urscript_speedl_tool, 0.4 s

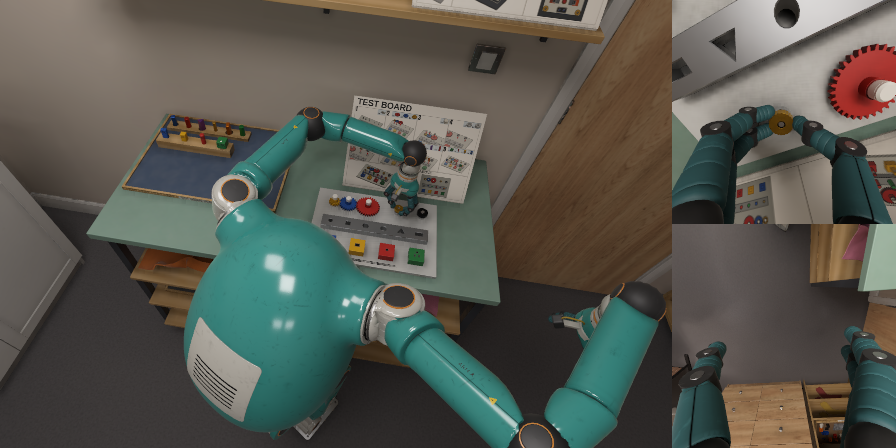R 531 811 288, 0 100 0, 17 0 98, 126, tips 0 -75 146, 12 74 147, -12 74 147. L 253 981 809, 0 100 0, -82 0 57, 18, tips 0 17 145, 12 -18 146, -12 -19 147. Base. Camera 1824, 4 80 60, 100 -5 0

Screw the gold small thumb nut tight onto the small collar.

speedl(in_tool([0.000, 0.000, 0.000, 0.00, 0.00, 0.00]), a=5) # right
rq_move(0) # right
set_thumb([0.000, 0.000, 0.000]) # right
set_index([0.000, 0.000, 0.000]) # right
set_middle([0.000, 0.000, 0.000]) # right
speedl(in_tool([-0.003, 0.000, -0.002, 0.00, 0.00, 1.23]), a=5) # left
rq_move(249) # left
set_thumb([0.000, 0.000, 0.000]) # left
set_index([0.000, 0.000, 0.000]) # left
set_middle([0.000, 0.000, 0.000]) # left
set_base([0.000, 0.000, 0.000])
